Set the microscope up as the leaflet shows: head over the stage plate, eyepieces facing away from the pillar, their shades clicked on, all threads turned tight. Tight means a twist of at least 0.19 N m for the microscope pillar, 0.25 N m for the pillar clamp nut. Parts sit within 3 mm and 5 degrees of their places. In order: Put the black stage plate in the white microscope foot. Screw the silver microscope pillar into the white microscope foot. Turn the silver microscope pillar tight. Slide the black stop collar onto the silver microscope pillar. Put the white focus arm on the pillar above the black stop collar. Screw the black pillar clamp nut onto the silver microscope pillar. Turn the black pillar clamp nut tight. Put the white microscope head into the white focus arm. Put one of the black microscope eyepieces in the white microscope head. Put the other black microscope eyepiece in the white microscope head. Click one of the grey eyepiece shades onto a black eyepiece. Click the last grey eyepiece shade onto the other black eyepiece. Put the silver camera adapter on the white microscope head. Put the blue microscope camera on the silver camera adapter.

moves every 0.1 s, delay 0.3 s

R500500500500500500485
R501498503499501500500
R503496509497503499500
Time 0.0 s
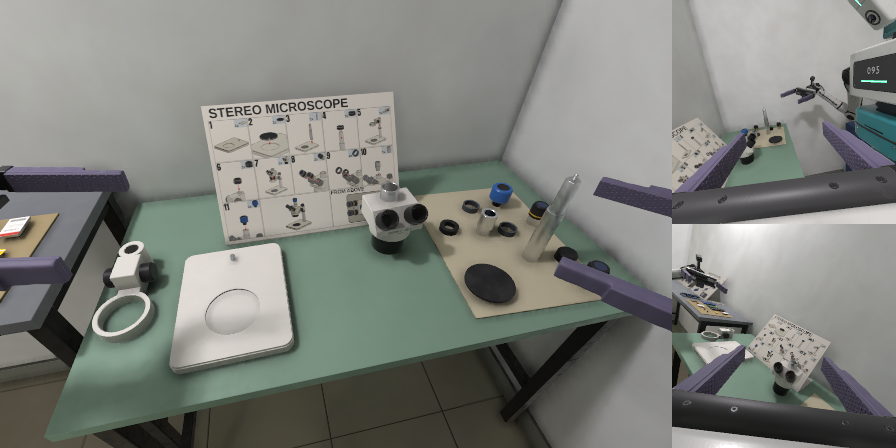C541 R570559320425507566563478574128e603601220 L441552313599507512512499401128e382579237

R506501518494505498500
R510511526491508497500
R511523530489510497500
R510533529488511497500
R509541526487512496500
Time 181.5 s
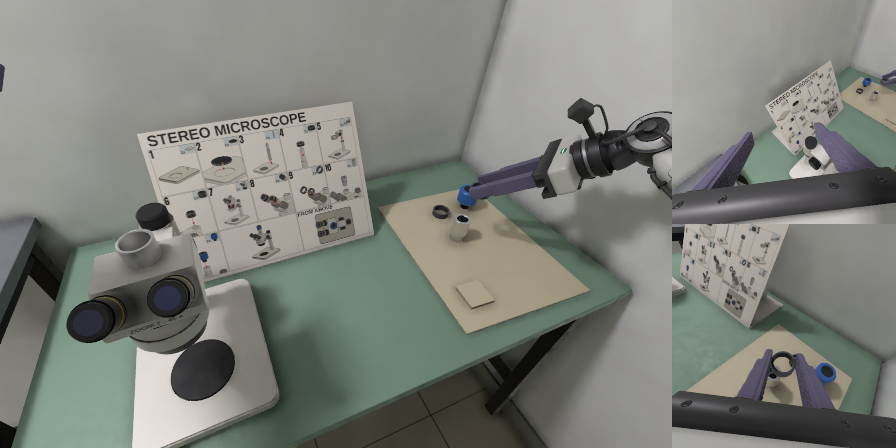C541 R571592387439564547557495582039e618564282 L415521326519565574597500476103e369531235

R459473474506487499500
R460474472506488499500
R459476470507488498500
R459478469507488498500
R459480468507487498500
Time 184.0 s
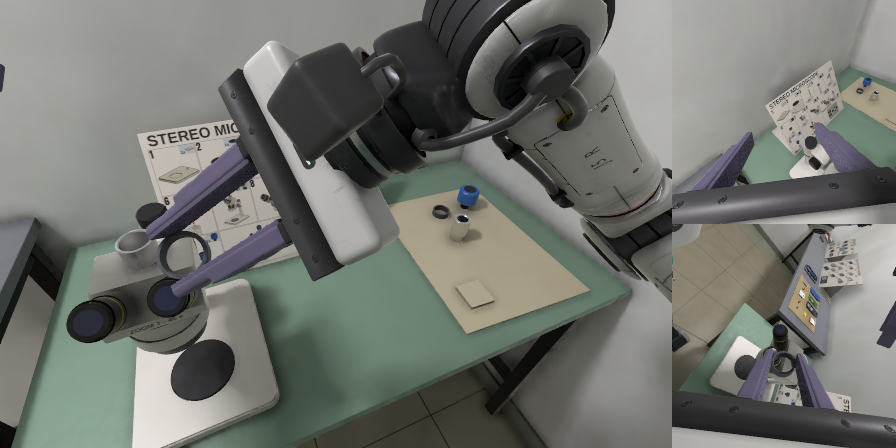C541 R467548296422562504455438564039e575551311 L415521326519565574597500476103e369531235

R485510494503495499500
R494506500501497500500
hold
R500500501500500500500
hold
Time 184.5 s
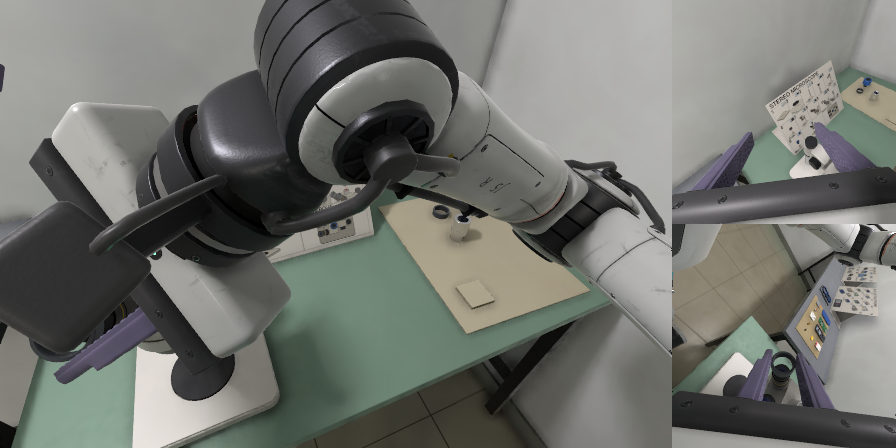C541 R450553280424564496442434548039e557550312 L415521326519565574597500476103e369531235

R500501501
R499505506500501500500
R497509511
R496511511
R497510509
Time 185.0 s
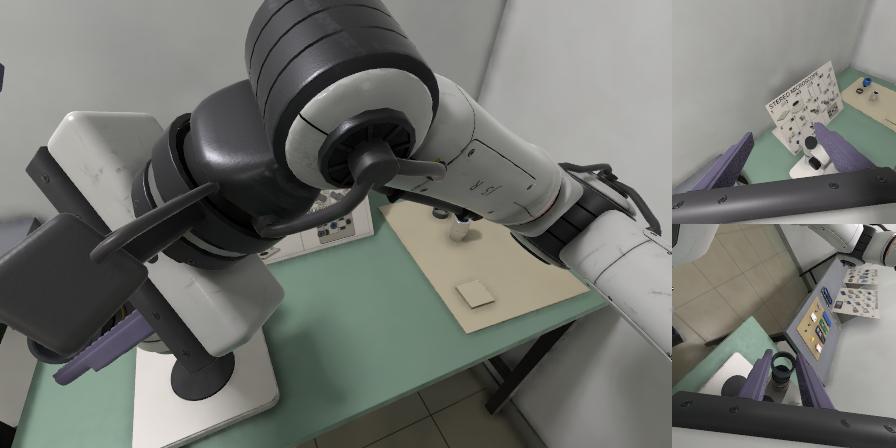C541 R450554280424564496442434547039e557550312 L415521326519565574597500476103e369531235

R498507507501500500500
R498504505
R499502503
hold
hold
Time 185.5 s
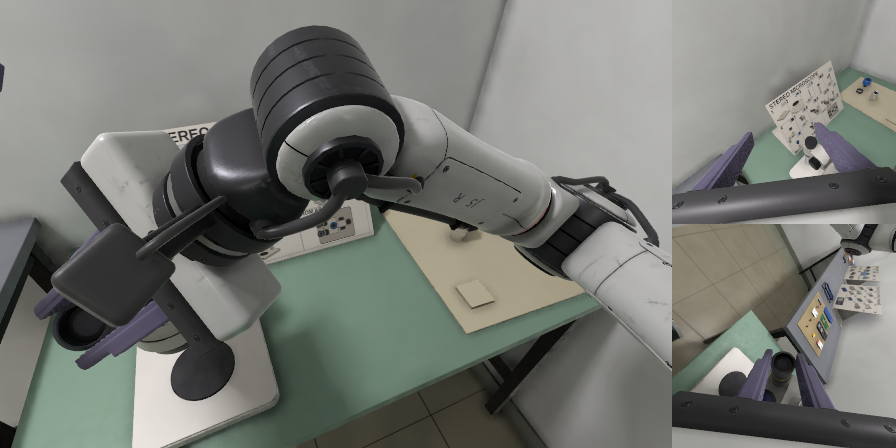C541 R448558285424564496442434547039e559554312 L415521326519565574597500476103e369531235

R499504504500501499500
R498507507501502499500
R498510510
R497512513501503498500
R497512513501503497500
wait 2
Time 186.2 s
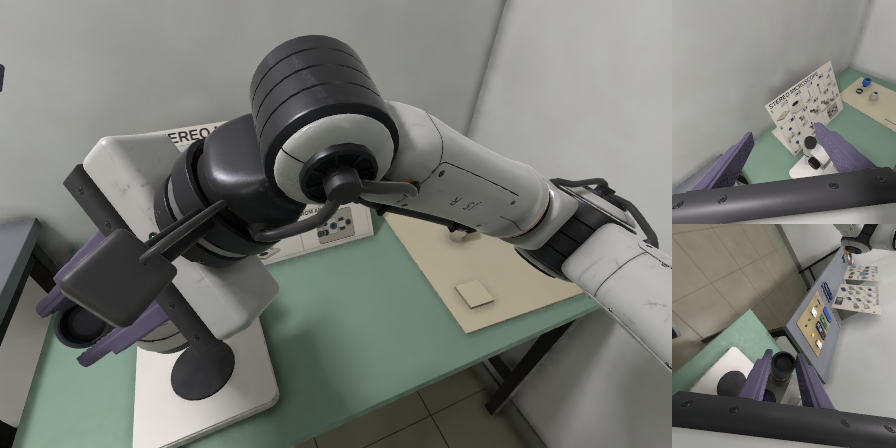C541 R447559286423564497442433546039e559555312 L415521326519564574597500476103e368531235

hold
R499508509
R500506506500502498500
R500502503500501499500
R501500500500500499500
R502498499
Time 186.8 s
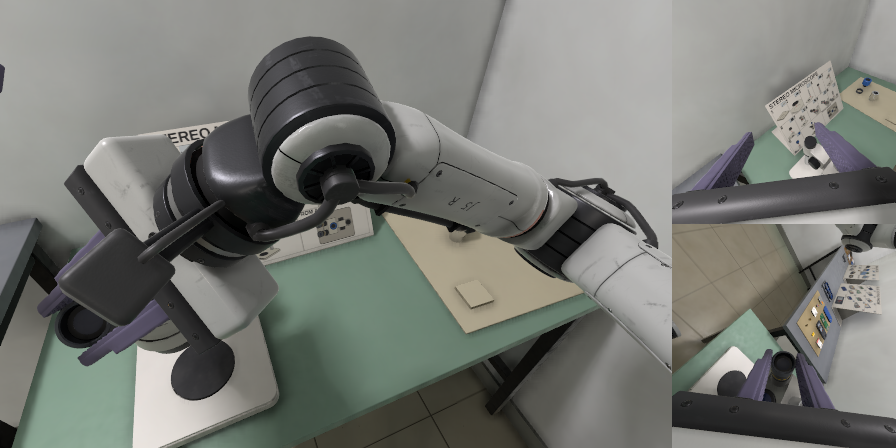C541 R447559286423564497442433547039e559554312 L415521326519564574597500476103e369531235

R502496497
R502495496
R502496497
R501498498
hold
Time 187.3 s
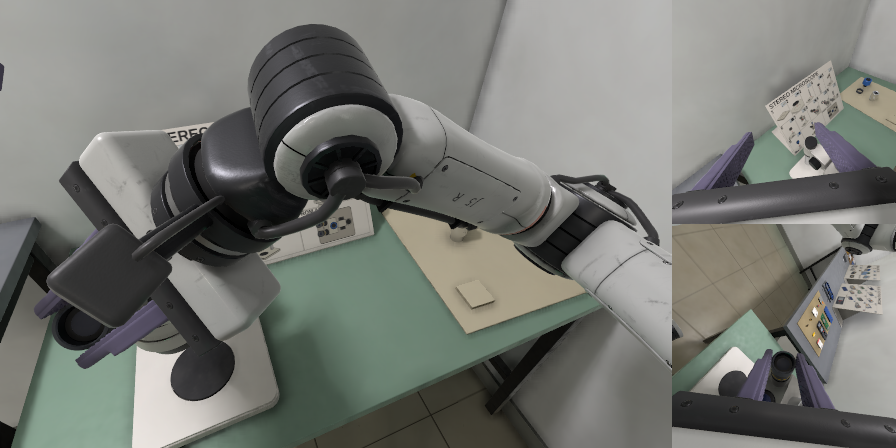C541 R448558285424565497442434547039e559553312 L415521326519565574597500476103e369531235

hold
hold
R500502502
R499503503
R499504504
R499504504500500500516
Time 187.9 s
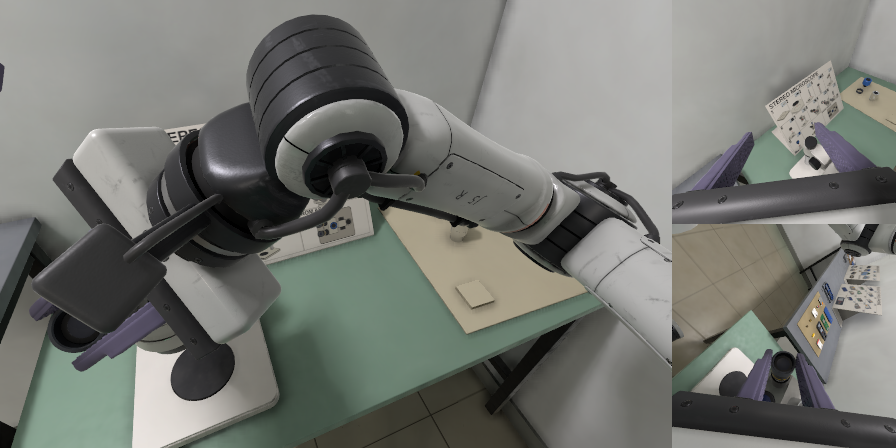C541 R448557284424565497442434547039e559552312 L415521326519565574597500476103e369531235

R499503503
hold
hold
hold
hold
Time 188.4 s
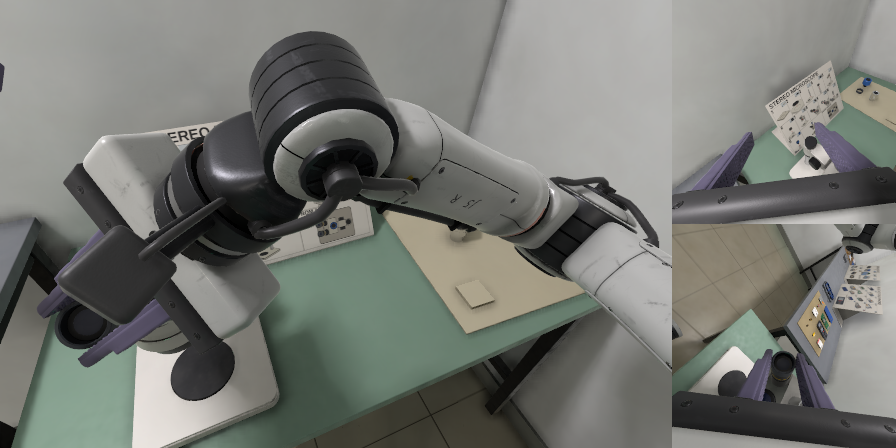C541 R448559286424564496442433547039e559554312 L415521326519565574597500476103e369531235

R501499499
R506495499
R513490501
R523484508499501501500
R531481515499503501503
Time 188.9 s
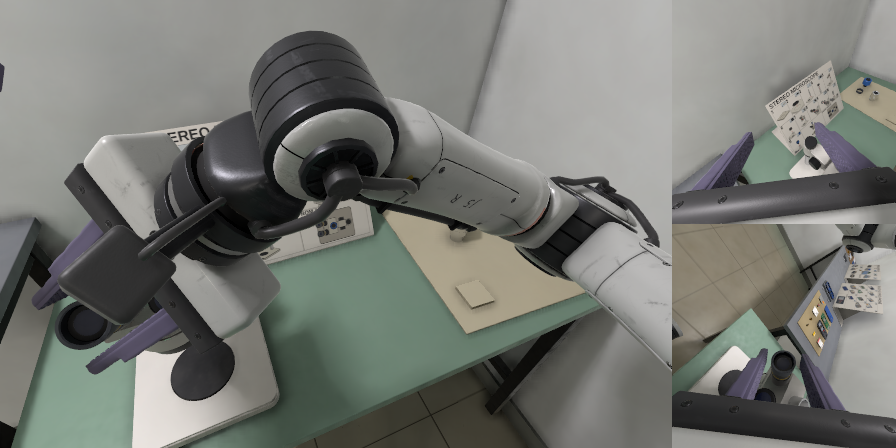C541 R448559286424565497442434547055e559554312 L415521326519565574597500476103e369531235

R537483524498505501500
R538487531496508501500
R539493536494512502500
R538499538494515503500
R537503538493516503500
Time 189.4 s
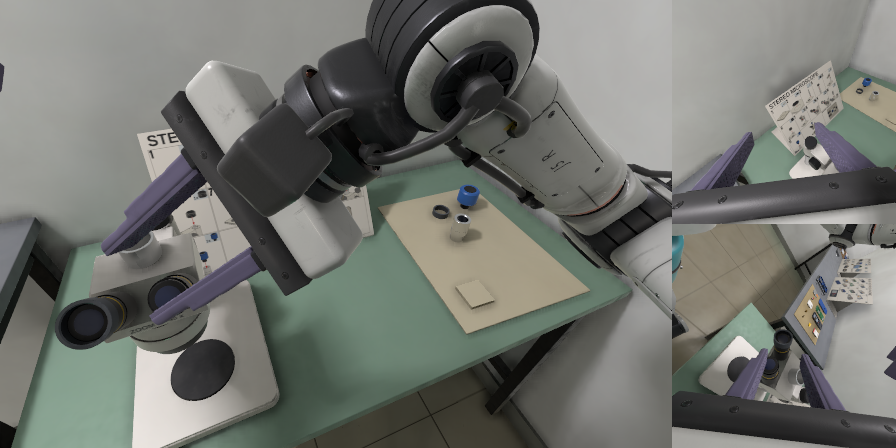C541 R463550294422563500446434552055e572551312 L415521326519564574597500476103e369531235

R535505538493516503500
R534508538493517503500
R534512537493517503500
R534514537493517503500
R534516537493517503500
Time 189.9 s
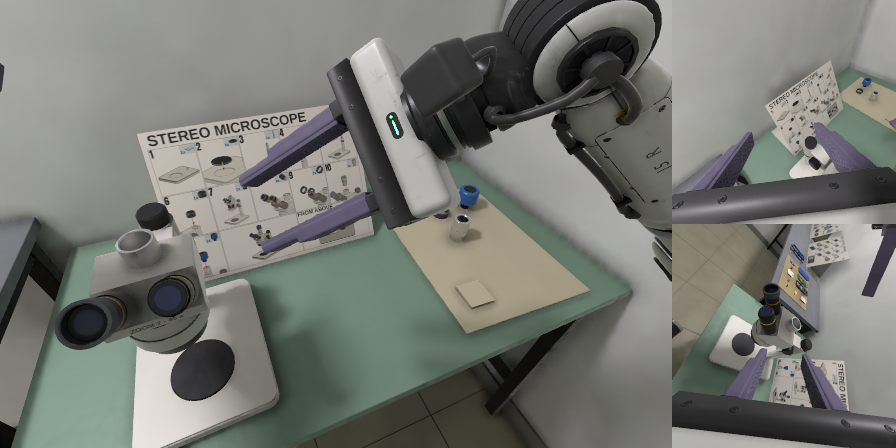C541 R484550315421559514467439572058e594556304 L415521326519564574597500475103e369531235

R533517537493517503500
R533519537494517503500
R532520536494517503500
R532522535493517503500
R532523535493518503500
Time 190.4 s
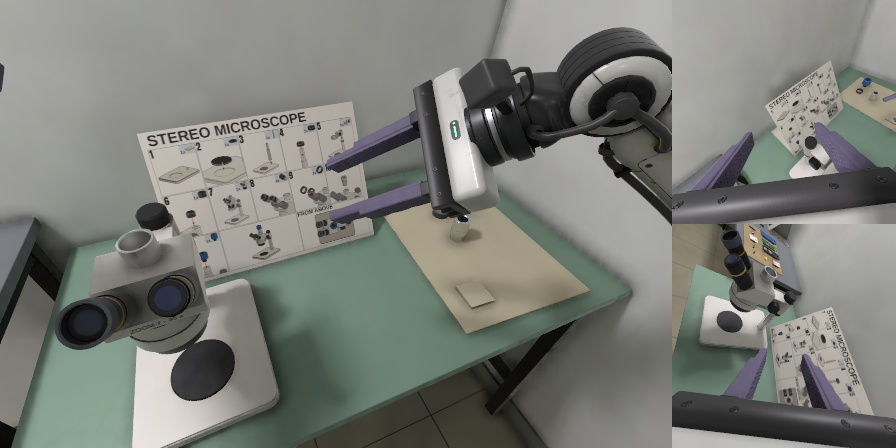C541 R502559335425558531497449586058e610560292 L415521326519565574597500476103e369531235

R532524535493518503500
R531525535493517503500
R531526534493517503500
R531526533493517503500
R531527533494517503500
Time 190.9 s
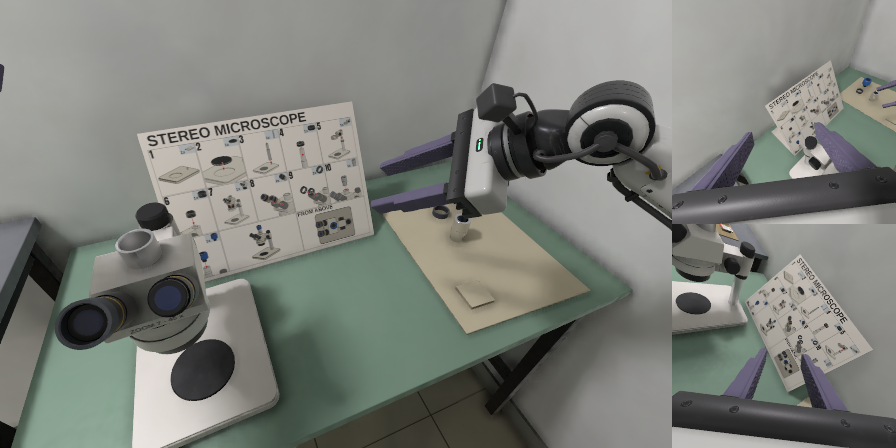C541 R519571355434559547528462588058e618562282 L415521326519565574597500476103e369531235

R531528533494517503500
R530528533493517503500
R530528532493517503500
R531529532493517503500
R531529532494518503500
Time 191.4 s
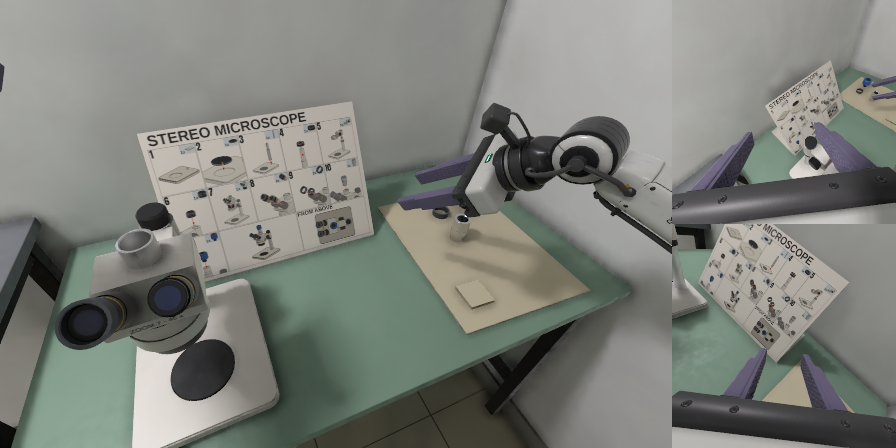C541 R536586373447562558557475579058e620565279 L415521326519565574597500476103e369531235

R530528532494518503500
R530528531493517503500
R531527532493517503500
R530525531494517503500
R528522529495516503500
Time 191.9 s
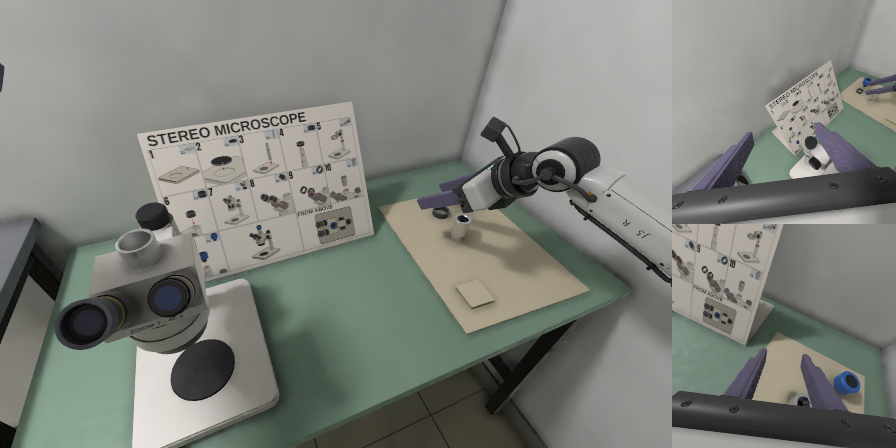C541 R553602391462567564580489559058e615570282 L415521326519565574597500476103e369531235

R521516522496512502500
R514510515497508501500
R507504508
hold
hold
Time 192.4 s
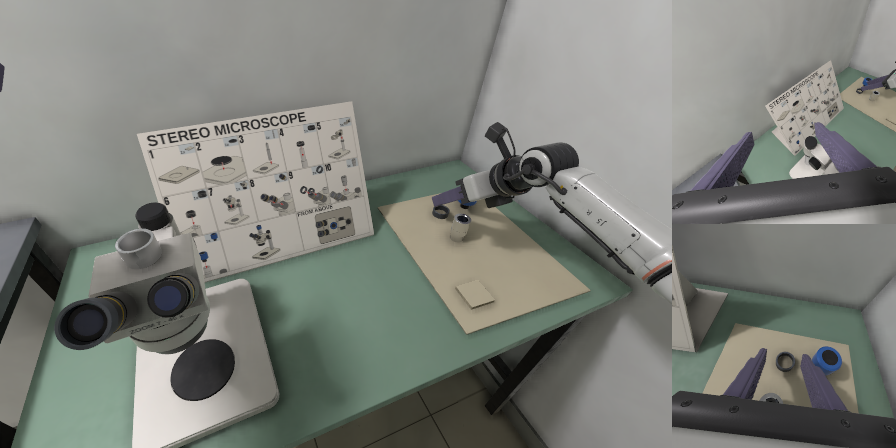C541 R567614405475573564593500536058e606572289 L415521326519565574597500476103e369531235

hold
R499505501
R498511503
R496517506
R496519507
R497518507
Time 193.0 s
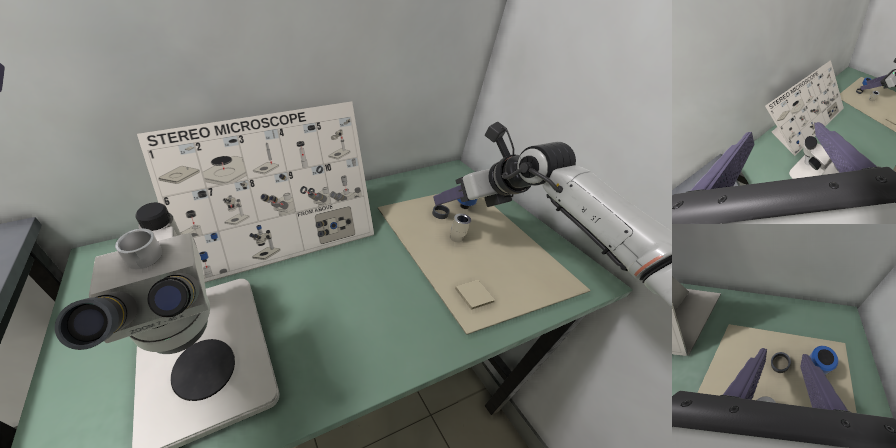C541 R568615407477573564594500535058e604572291 L415521326519565574597500476103e369531235

R498515506
R498511504
R498508503
hold
hold
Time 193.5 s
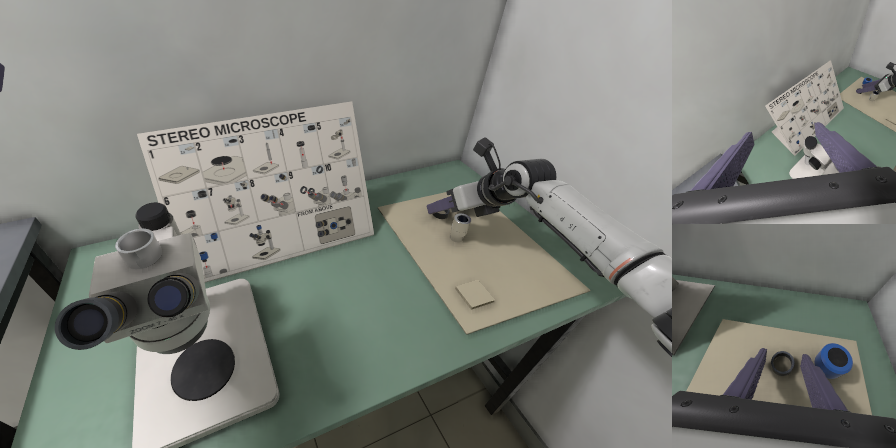C541 R566624410476573564594500535058e598574293 L415521326519565574597500476103e369531235

R501500500
R501500500500500500460
R500500500499500500460
R500500500500500500460
R499500500500500500460
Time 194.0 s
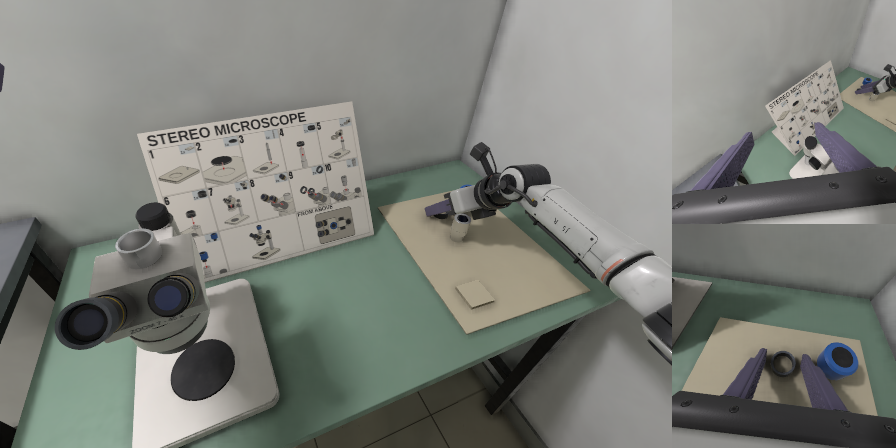C541 R566627411477573564594500535058e597575294 L415521326519565574597500476103e369531235

R500500500500500500490
R500500500500500500490
R500500500500500500490
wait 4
R500492500
R498483499
R492470497500498499500
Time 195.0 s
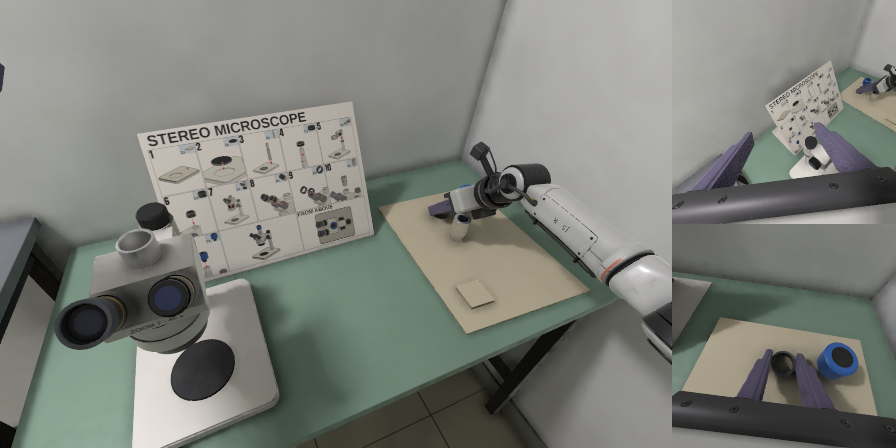C541 R566627411477573564594500535039e597575294 L415521326519565574597500476103e369531235

R484460493501496499500
R476455487503493498500
R471456482504489497500
R468460478505485496500
R468464476505483495500e509496495
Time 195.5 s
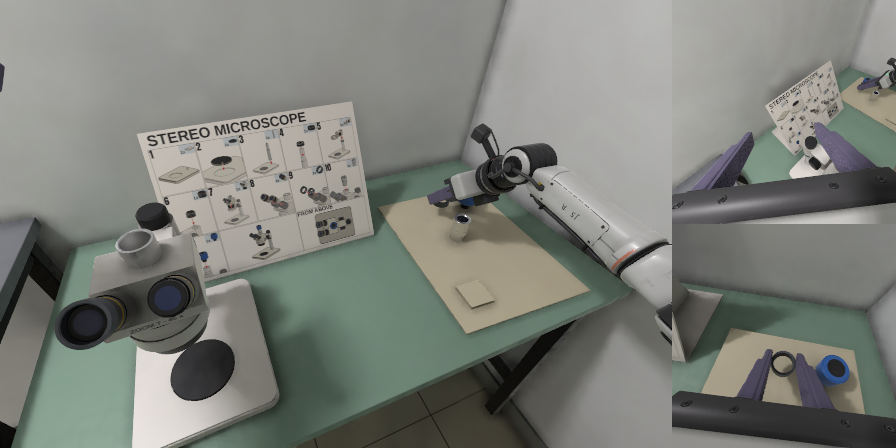C541 R562614409476573564593498537039e600572294 L415521326519565574597500476103e369531235

R468467473506482495500
R468468471506482495500
R468470470506482495500
R468472468505482495500
R468474467505482495500
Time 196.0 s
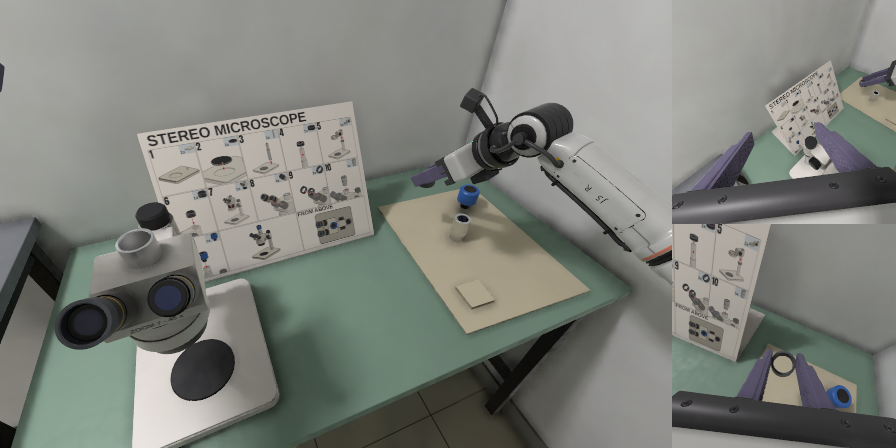C541 R546593397465569563579486559039e606568292 L415521326519565574597500476103e369531235

R468475465506481496500
R469477464506481496500
R470477463506482495500
R470478462506482495500
R470479461506482495500
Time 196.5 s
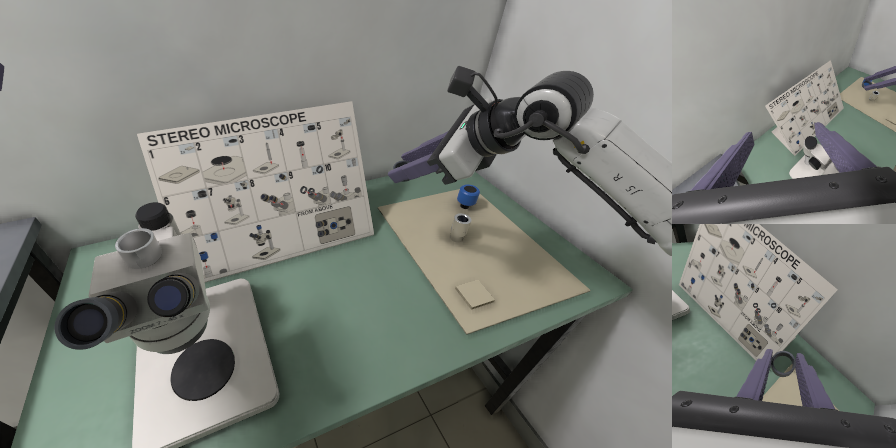C541 R528578379451566557554471579039e609564291 L415521326519565574597500476103e369531235

R470481461506482495500
R470482460506482495500
R471482459506482495500
R471484458506482495500
R472486458505482495500
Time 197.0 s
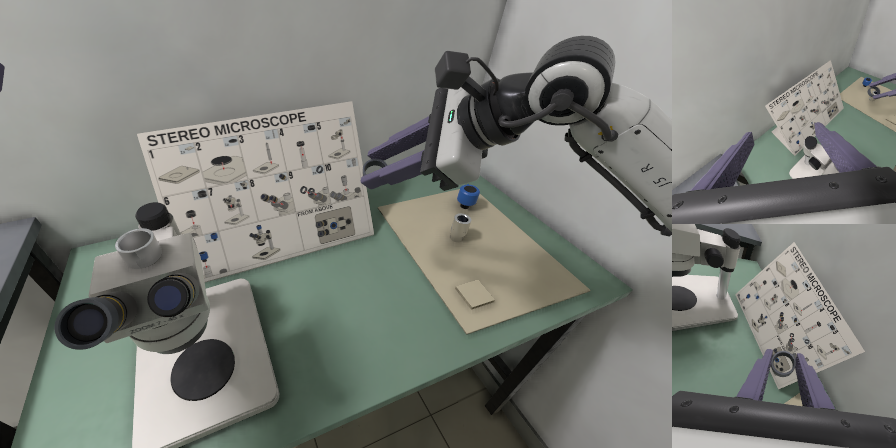C541 R514567360441565548525458587039e608561293 L415521326519565574597500476103e369531235

R472486458505482495500
R472487457506482495500
R472488456506482495500
R473489456506482495500
R473490457506483495500
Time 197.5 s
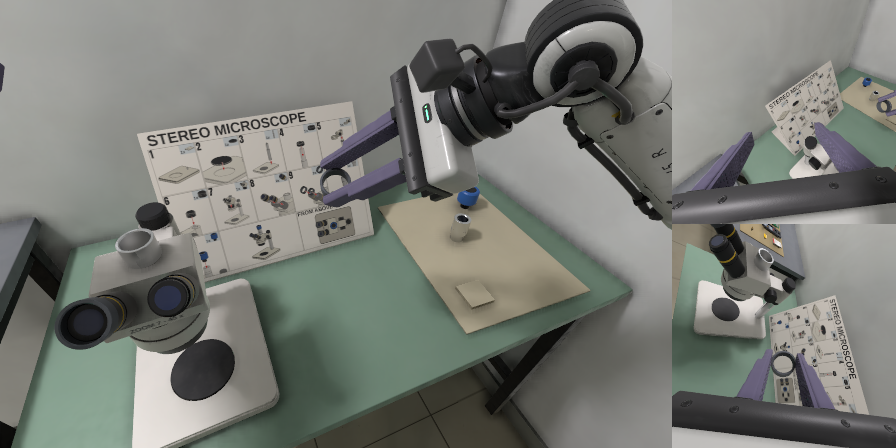C541 R497557335433566533488447584039e601557300 L415521326519565574597500476103e369531235

R473492456506483495500
R473493456506482495500
R473494455506482496500
R473496456506482496500
R473500459506483495500
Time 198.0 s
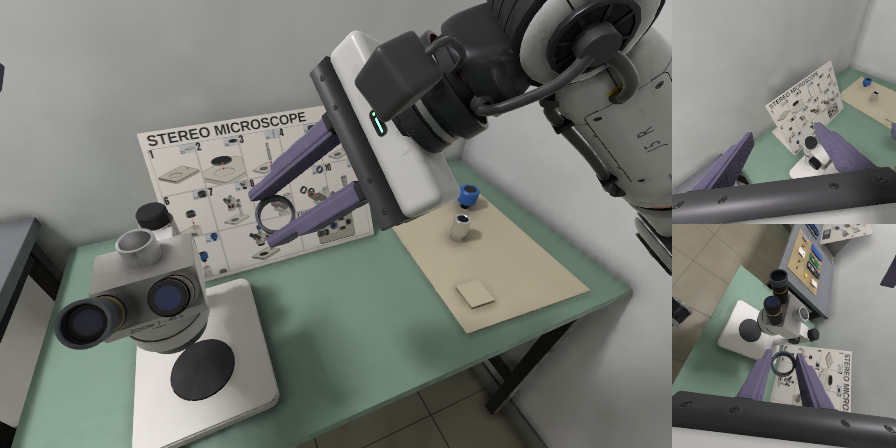C541 R482552311431570518457440567039e587550308 L415521326519565574597500476103e369531235

R474504465505485496500
R480507478504488497500
R488508492502492498500
R495506499
hold
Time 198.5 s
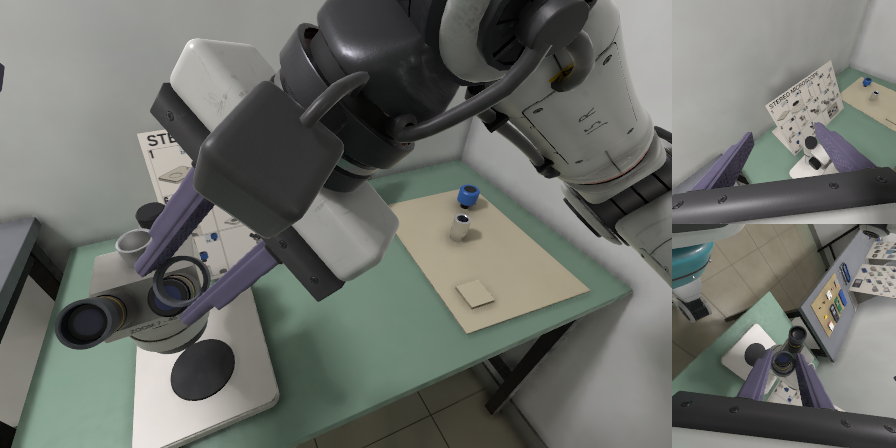C541 R467551288434575505433439542039e567542313 L415521326519565574597500476103e369531235

hold
hold
R498505506
R496510511
R496511512501500501500
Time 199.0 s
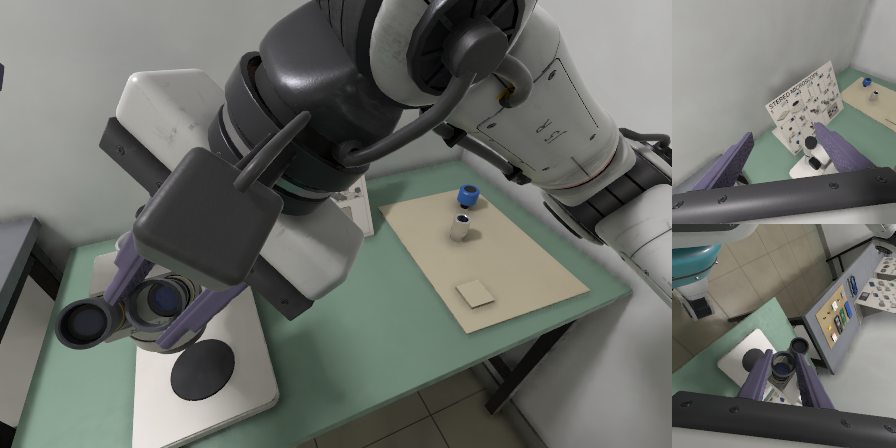C541 R464553286435576502429439536039e564543313 L415521326519565574597500476103e369531235

R497510510
R498507506
R498505505
hold
hold
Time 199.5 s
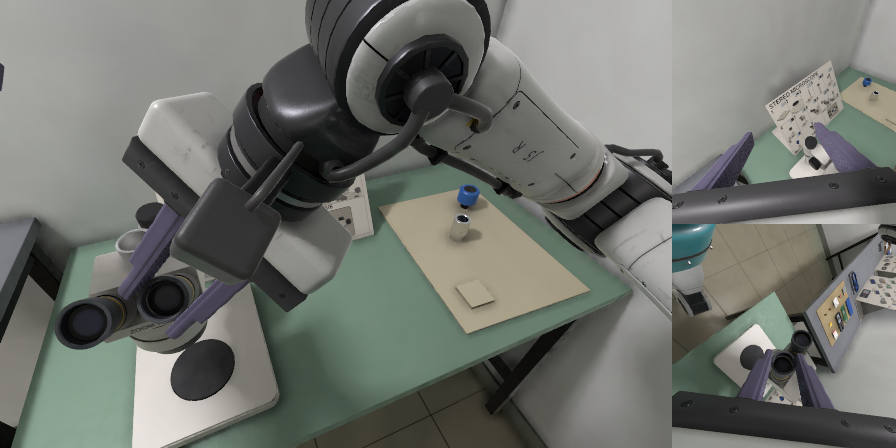C541 R463558290435576502430438536039e566547313 L415521326519565574597500476103e369531235

hold
R498503504
R496506506501501499500
R495509509
R494511511501502499500
R494511512
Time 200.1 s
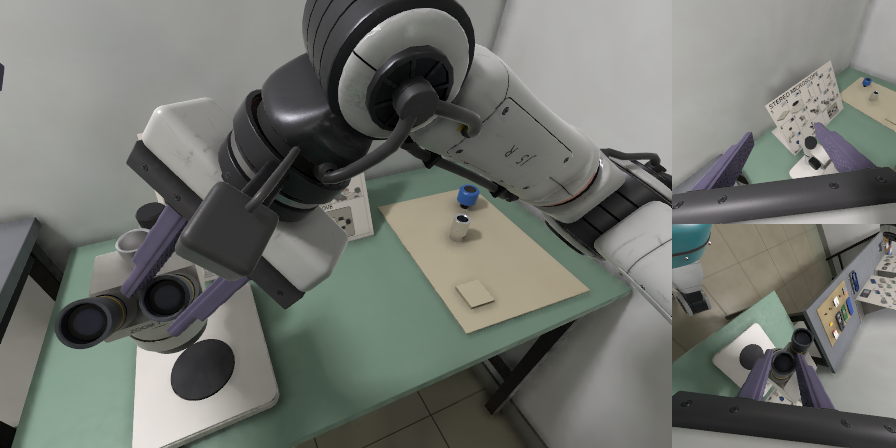C541 R462559292435576502430438536039e566548313 L415521326519564574597500476103e369531235

hold
hold
R495509510
R497507508
R498504505501501500500
R500501503500501500500
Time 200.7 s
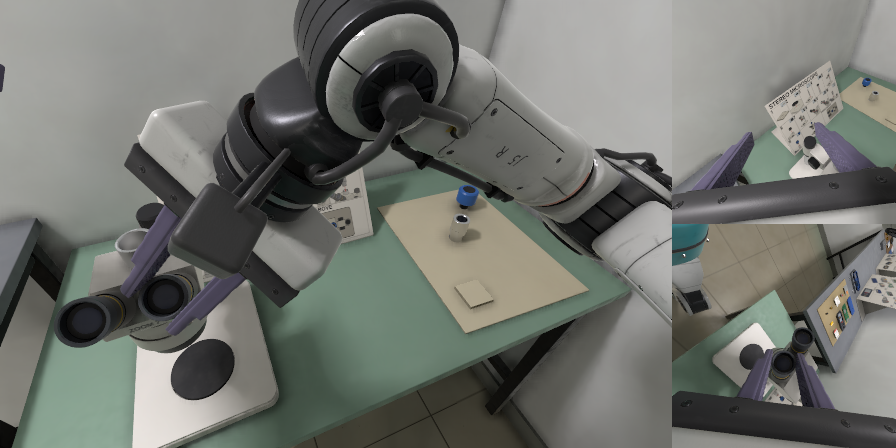C541 R461560293435576502430439536039e565548313 L415521326519564574597500476103e368531235

R501498500
R502497498500500500500
R502495497
R502495497
R501496497
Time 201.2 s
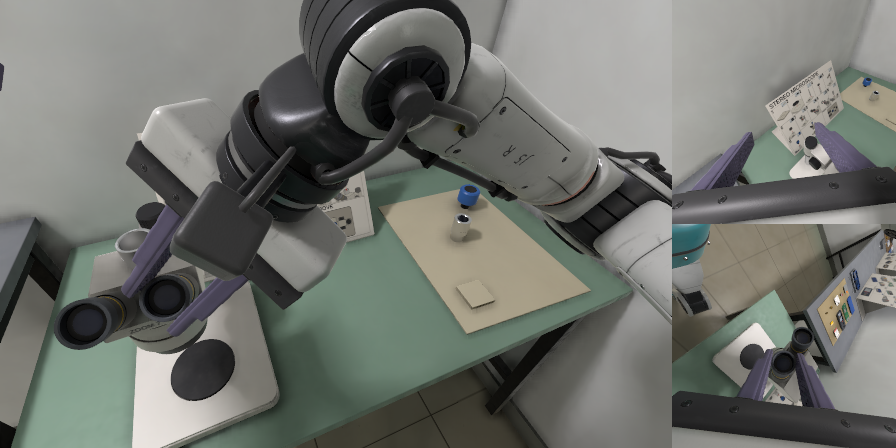C541 R462559292435576502430439537039e566547313 L415521326519565574597500476103e369531235

hold
hold
hold
R500501502
R499503503
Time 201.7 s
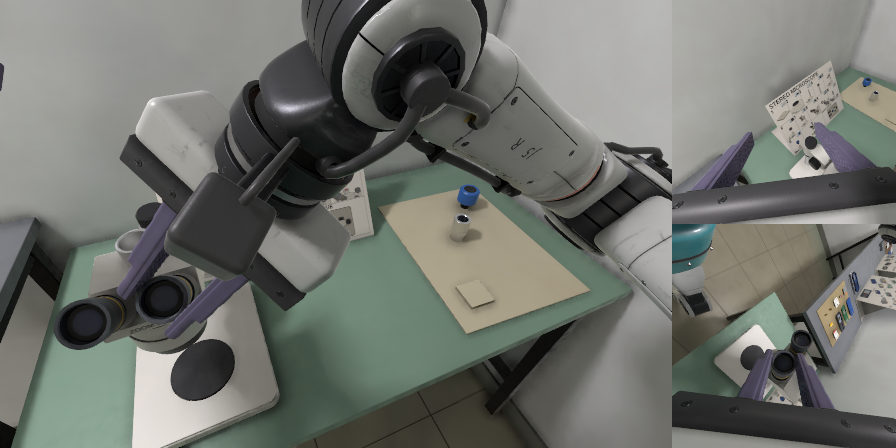C541 R462558290435576502430439536039e565546313 L415521326519565574597500476103e369531235

R499504504
R499504504500500500516
hold
R500501501
hold
hold
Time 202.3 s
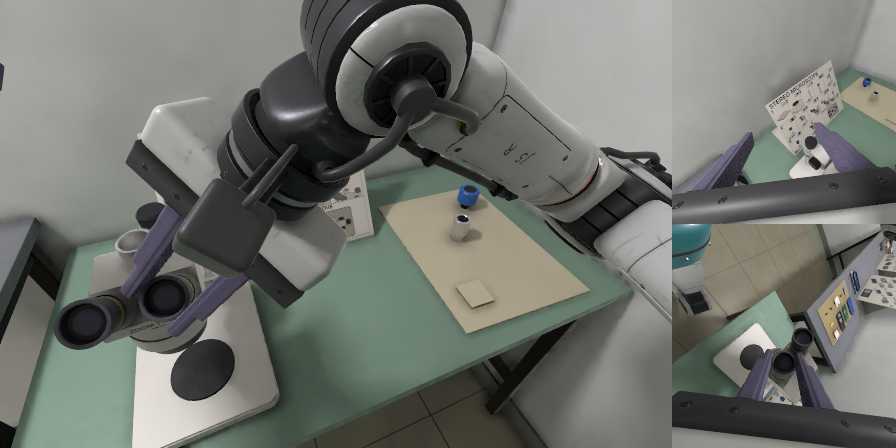C541 R462559292435576502430439536039e566547313 L415521326519565574597500476103e369531235

R500500500
R501499500
R505494500
R511488501
R522480506500502501500
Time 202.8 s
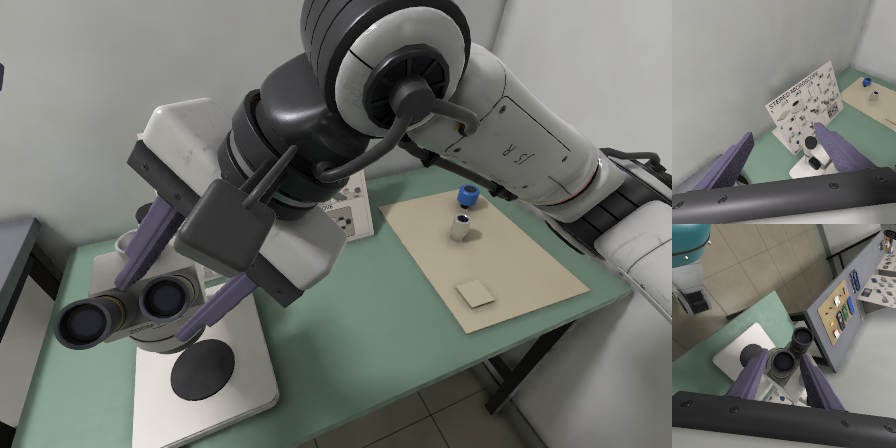C541 R462559292435576502430439536055e566547313 L415521326519565574597500476103e369531235

R532475512499504501500e525495498
R538479520497507502500
R540485527495510504500
R540492531494514505500
R538498531493516505500
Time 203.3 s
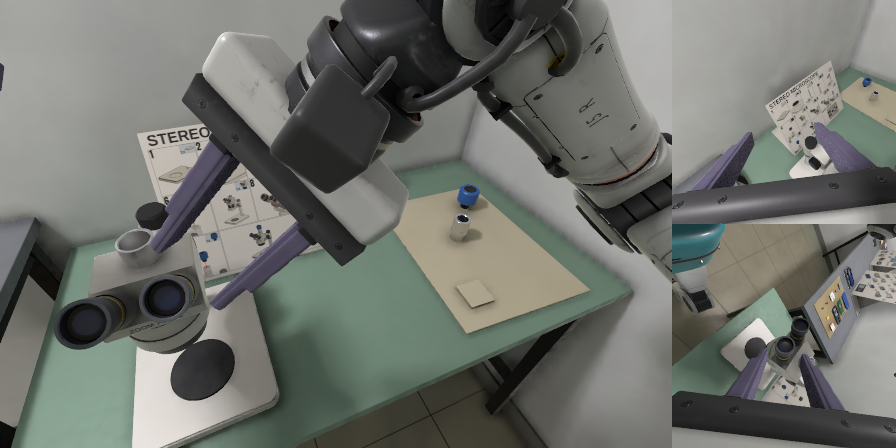C541 R473550296434575504432438540055e573544312 L415521326519564574597500476103e369531235

R535503530493516505500
R534506530493516506500
R534509530493517506500
R534512530493517506500
R533514530493517506500
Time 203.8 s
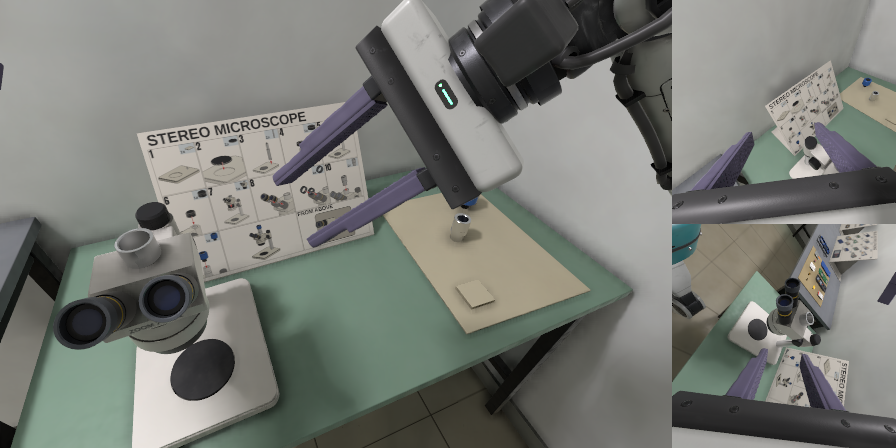C541 R494547312429569514453439563055e596550304 L415521326519564574597500475103e369531235

R532516530493517505500
R532518529493516505500
R531520529494516506500
R531521529493517506500
R531522528493517505500
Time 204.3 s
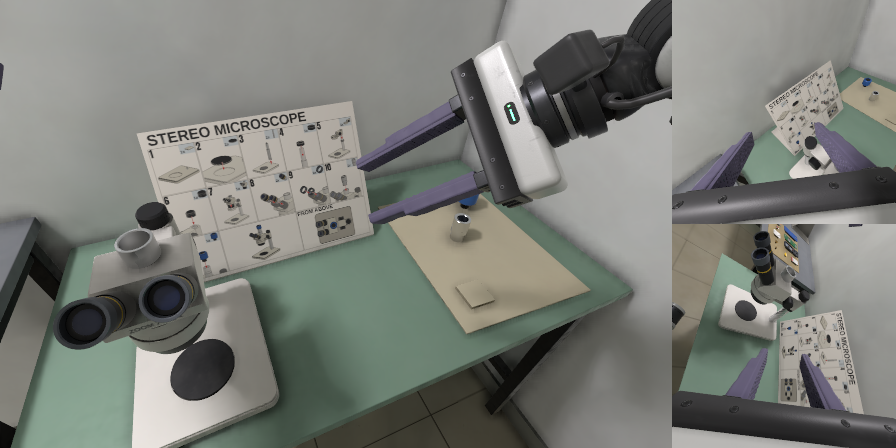C541 R510554327428564526480444581055e615557289 L415521326519564574597500475103e369531235

R531523527493517505500
R530525527493517506500
R530525527494517506500
R529526527494517506500
R529526527493517505500
